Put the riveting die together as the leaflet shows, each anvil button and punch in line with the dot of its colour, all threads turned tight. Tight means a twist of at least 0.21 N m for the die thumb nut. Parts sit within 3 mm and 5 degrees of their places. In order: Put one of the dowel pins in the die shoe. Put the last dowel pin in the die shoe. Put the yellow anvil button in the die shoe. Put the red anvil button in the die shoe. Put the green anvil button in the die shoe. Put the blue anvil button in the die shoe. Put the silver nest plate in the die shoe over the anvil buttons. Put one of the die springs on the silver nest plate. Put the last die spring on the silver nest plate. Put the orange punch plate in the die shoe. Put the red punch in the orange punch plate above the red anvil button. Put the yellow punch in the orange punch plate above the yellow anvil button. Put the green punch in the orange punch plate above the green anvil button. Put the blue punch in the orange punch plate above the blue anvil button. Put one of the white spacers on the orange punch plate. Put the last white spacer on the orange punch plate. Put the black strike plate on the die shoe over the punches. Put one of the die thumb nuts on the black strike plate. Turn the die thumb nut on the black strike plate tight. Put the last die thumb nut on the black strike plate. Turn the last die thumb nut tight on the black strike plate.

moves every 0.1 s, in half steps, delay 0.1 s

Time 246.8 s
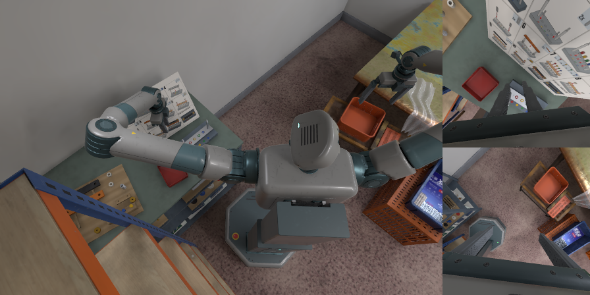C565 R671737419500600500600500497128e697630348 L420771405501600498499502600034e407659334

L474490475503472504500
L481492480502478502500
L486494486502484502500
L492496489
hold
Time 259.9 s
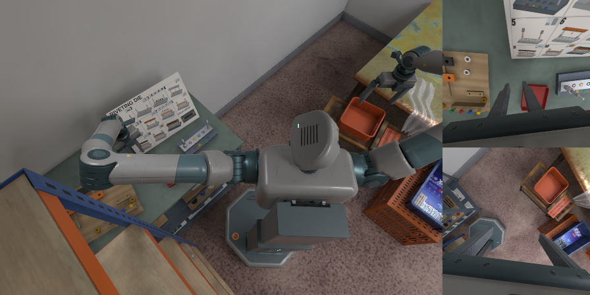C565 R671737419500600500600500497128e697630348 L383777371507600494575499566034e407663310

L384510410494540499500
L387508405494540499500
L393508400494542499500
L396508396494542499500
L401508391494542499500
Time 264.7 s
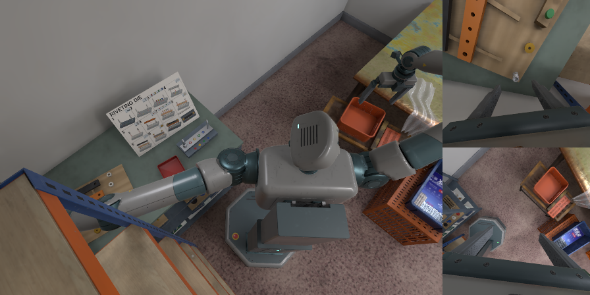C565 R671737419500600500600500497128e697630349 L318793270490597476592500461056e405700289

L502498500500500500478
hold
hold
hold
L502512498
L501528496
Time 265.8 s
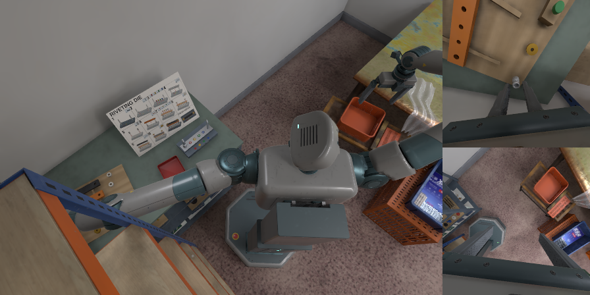C565 R670737419500600500600500497128e697630349 L318803270490597477592500461034e404707290

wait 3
L502498500
hold
hold
L502498500500502502465
hold
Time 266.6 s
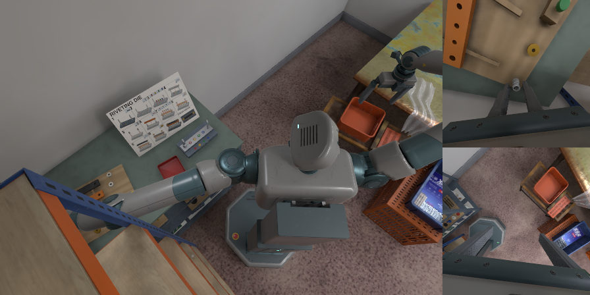C565 R671737419500600500600500497128e697630349 L318805270490597476592500461034e404710291

hold
L504496497500500500500
L502488502e499502496
L502474512500498500500e501492492
L499460538500494500500e498476502
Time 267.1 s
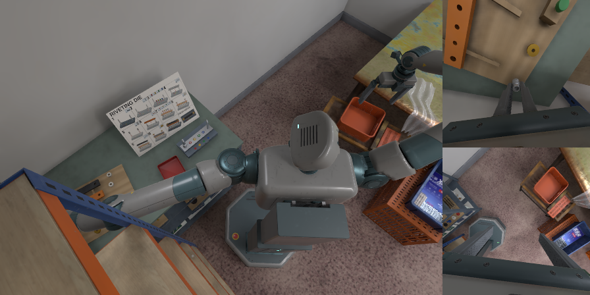C565 R671737419500600500600500497128e697630349 L318804271490597476592500461020e405709289

Re500500502 L498452573500490500500e493462519
L499450605500486500500
L502458627500484500500
L507464636500482500500
L514472641500480500500
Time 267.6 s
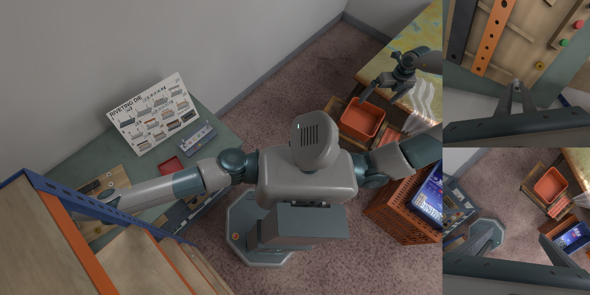C565 R671737419500600500600500497128e697630349 L317796288491597475595500468020e403702294

L522476642500478500500
L528480641502478500500
L538480640502478500500e490474554
L548480635502476500500e489476550
L557480633500476500500
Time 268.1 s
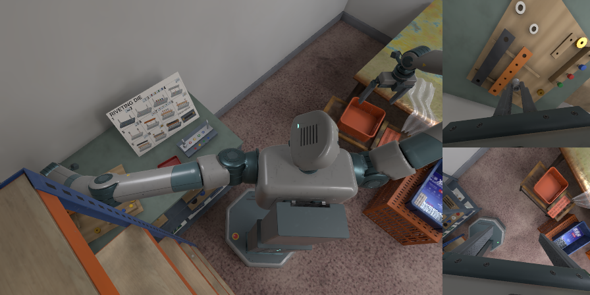C565 R671737419500600500600500497128e697630349 L322791317495597474599501483020e400696305

L567480628500474500500
L576480622502474500500
L584480617502474500500
L593478612502474498500
L598478607502472498500
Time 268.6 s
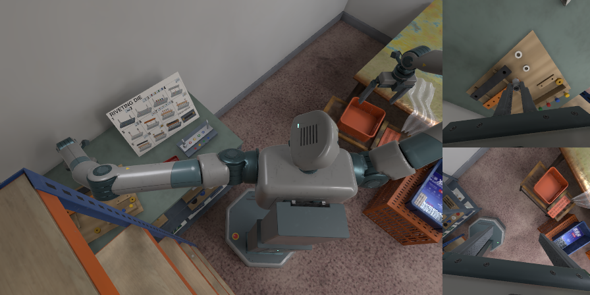C565 R671737419500600500600500497128e697630348 L336788342499597474600501501020e399692311

L605478600500472498500
L610478593500472500500
L618478588500474500500
L621476582502474498500
L624478577502474498500
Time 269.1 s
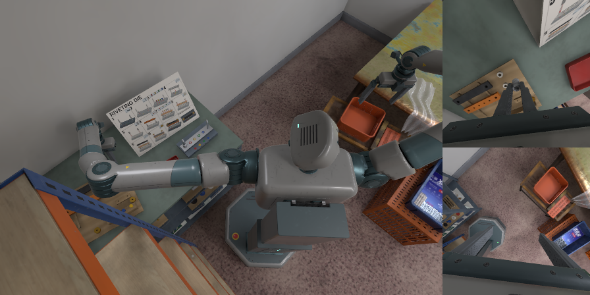C565 R671737419500600500600500497128e697630348 L360783364504597474598502521020e399690313

L626478573502472498500e497506510
L627480571502472498500e496512515
L629478568502472498500e496514515
L630478564500474498500e495518521
L634478562500474498500
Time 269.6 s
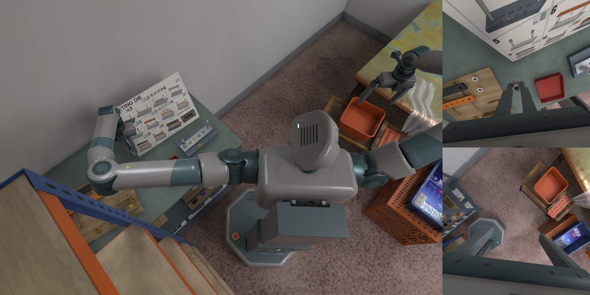C565 R671737419500600500600500497128e697630348 L382780378509597476593501538020e399691315

L634478562500474498500
L636478559502474498500
L636478559502474498500
L636480557502474498500
L636480559500474498500
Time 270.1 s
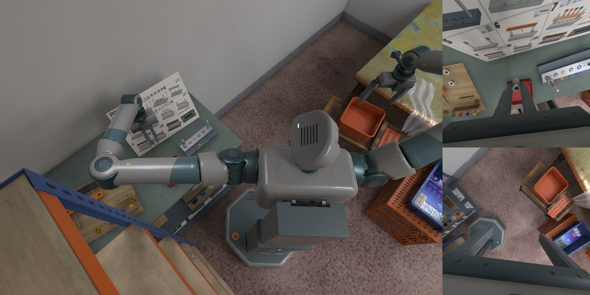C565 R671737419500600500600500497128e697630348 L409776390513597478584501554020e398694321

L634480560500474498500
L634478560500474498500
L634480560500474498500
L634480560500474500500
L634480560500474500500
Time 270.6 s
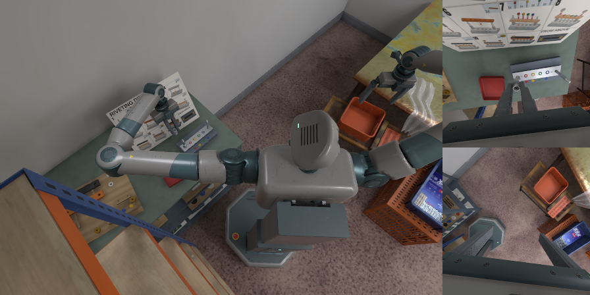C565 R671737419500600500600500497128e697630348 L439772404517597481572501569020e397704337

L632480562502474500500
L630482564502474498500e522544612
L626492565502474498500
L621502566502476498500
L601516556502480500500
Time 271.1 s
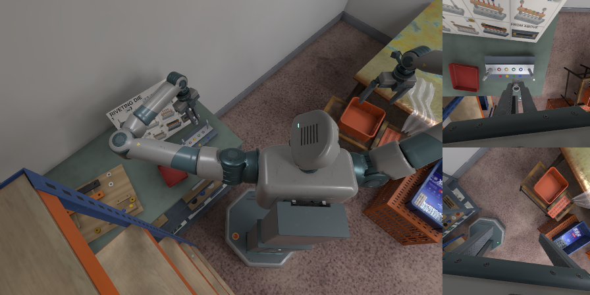C565 R671737419500600500600500497128e697630348 L462769416520597484560501580020e400711355

L574526540500486500500
L544526522500490500500
hold
L508506501
hold
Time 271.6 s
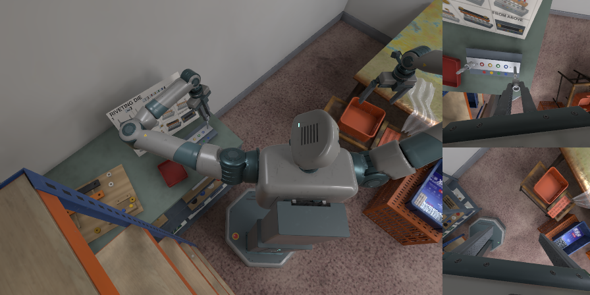C565 R671737419500600500600500497128e697630348 L474774423521597486553501585020e405717368

hold
hold
hold
L500498498
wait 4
L499498496
hold
hold
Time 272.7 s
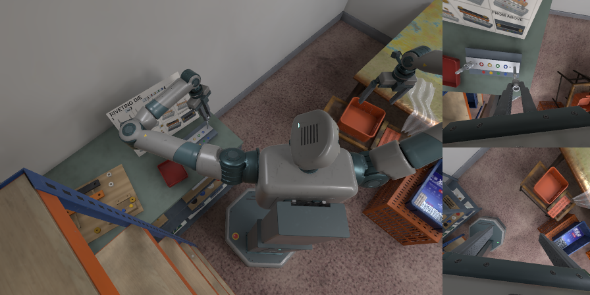C565 R671737419500600500600500497128e697630348 L474774423521597486553501585020e405717368

hold
hold
L498510498
L496520501502500498500
L496528501
L494532501
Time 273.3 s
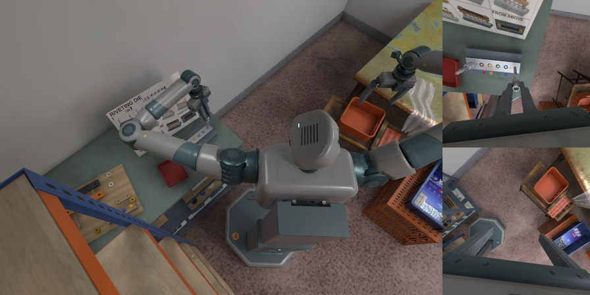C565 R671737419500600500600500497128e697630348 L474775423521597486553501585020e405718368

L494548501
L494564501
L498576500
L500574498502500500500
L500570498
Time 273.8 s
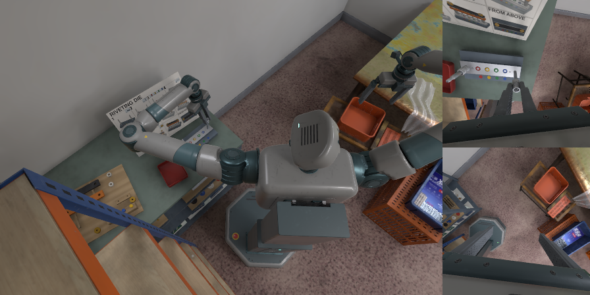C565 R671737420500600500600500497128e697630348 L473784423522596486553500585020e405720366

L501566496
L501552496
L503536495
L503520495
hold
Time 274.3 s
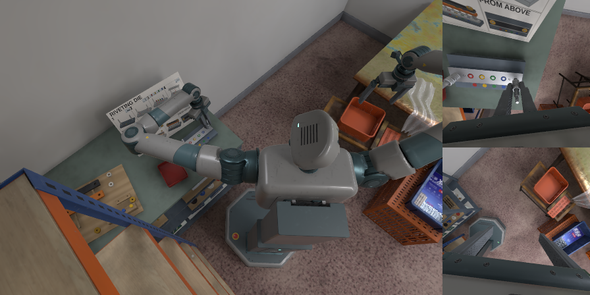C565 R671737419500600500600500497128e697630348 L473796424522597487553499585020e405724366

hold
hold
hold
L503500495500500500528
hold
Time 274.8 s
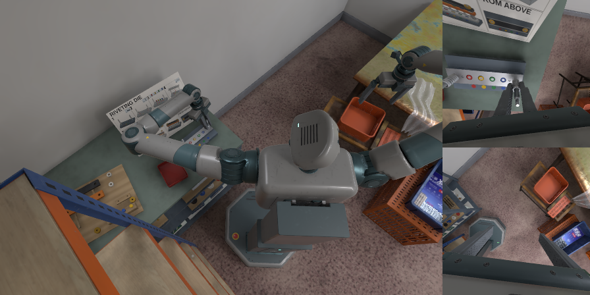C565 R671737419500600500600500497128e697630348 L473797424522597487553499585023e405724366

hold
hold
L500484500
L500466500
L500434498
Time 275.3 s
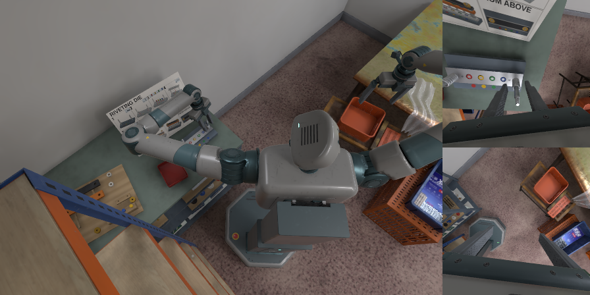C565 R671737419500600500600500497128e697630348 L473797423522597487553499585048e405724366

L500400498
L483386492500506500500
L453392481500516500500
L416418466500528502500
L386448454500536502500
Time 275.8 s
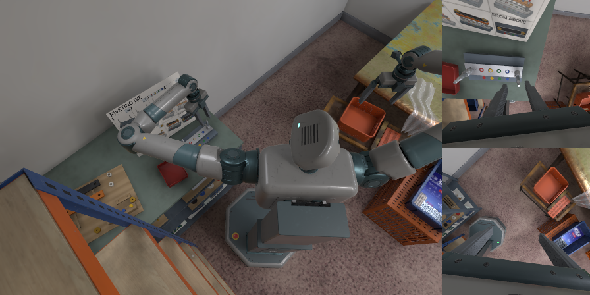C565 R671737419500600500600500497128e697630348 L469778422522597487556499583048e404719364

L369476446500542502500
L362494441500544502500
L362504439500546502500
L364508437503546504500
L363510435503546504500
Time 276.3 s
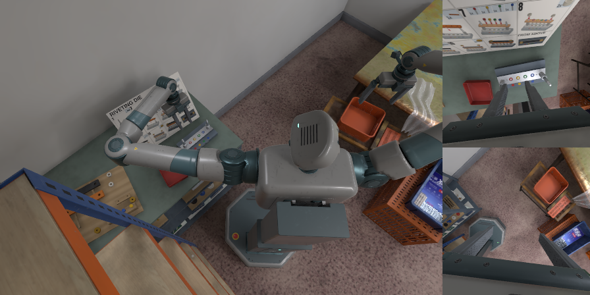C565 R671737419500600500600500497128e697630348 L440775410516597482580498560048e398707344

L365508433503546504500
L367508430503546504500
L366508428503546504500e499462425
L368510424503546504500
L370510424502546502500
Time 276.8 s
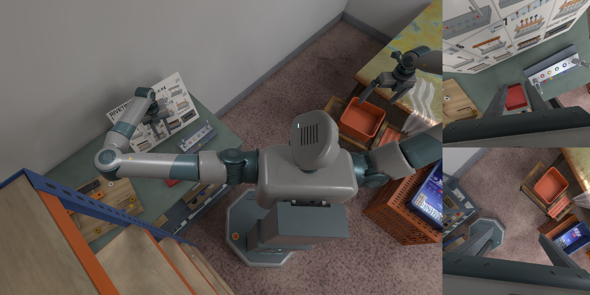C565 R671737419500600500600500497128e697630348 L415777398509598480594499535048e397699330

L371510419502546502500
L371510419502546502500
L373508415503548504500
L375508415505548503500
L376508413504548501500e514472441
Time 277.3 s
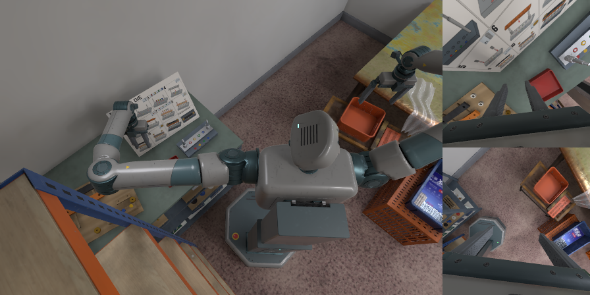C565 R671737419500600500600500497128e697630348 L389780382502598480600499503048e399692316

L378508410504546501500e514478443
L380508408502546502500e513484450
L381508406502546502500e514484454
L383508404502546502500e512490458
L385508403504546501500
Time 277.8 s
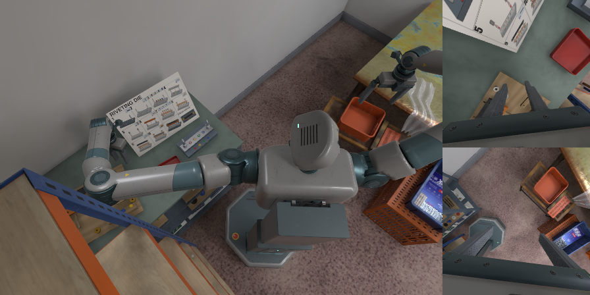C565 R671737419500600500600500497128e697630348 L364782364496598483596499471048e401687305

L387508401504546501500
L387508399504546501500
L388508397502546502500
L390508397502546500500
L394510394502546500500
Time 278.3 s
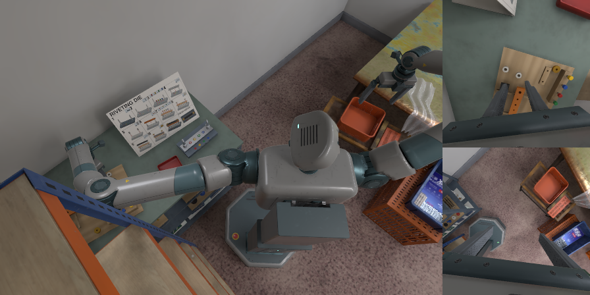C565 R671737419500600500600500497128e697630348 L341784345492599487582499442048e403687298

L396514394502546500500
L402522395502544502500
L409532400502542502500
L425538416500534502500
L447540439500526500500
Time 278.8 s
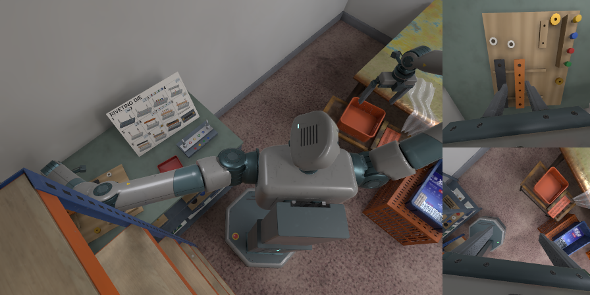C565 R671737419500600500600500497128e697630348 L321789324490599492561500420048e402695297

L469534466
L486520484500508502500
hold
hold
hold
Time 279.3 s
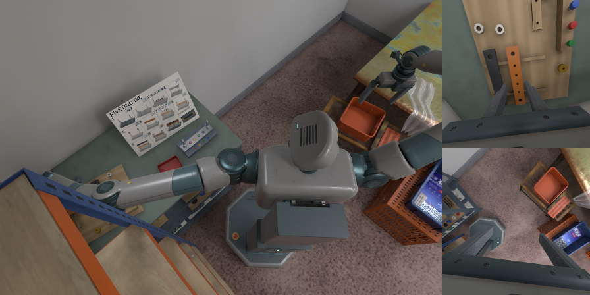C565 R671737419500600500600500497128e697630349 L315794318489599493553500415048e401702300

hold
hold
hold
hold
hold
L504496499
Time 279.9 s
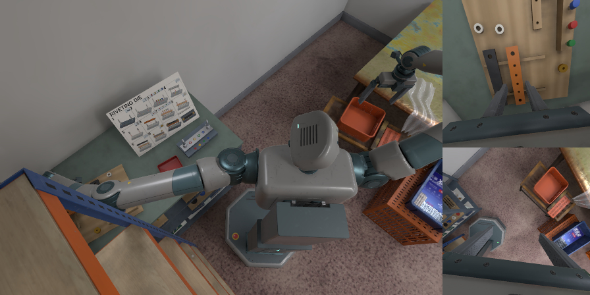C565 R671737419500600500600500497128e697630349 L315794318489599493553500415048e401702300

hold
hold
hold
L504516497
L503534495
L503552495498498500500
